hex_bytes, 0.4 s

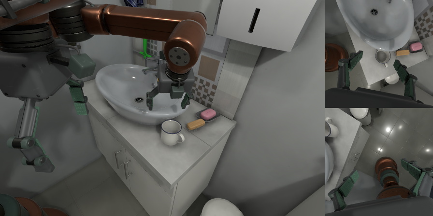R -179 256 231, 0 100 0, -2 0 -100, 138. L 36 339 473, -6 90 42, 99 0 15, 108. Camera 553, 3 60 80, 100 -5 0

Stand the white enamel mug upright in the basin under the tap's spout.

7FB80598780080080000076180795180080080037B
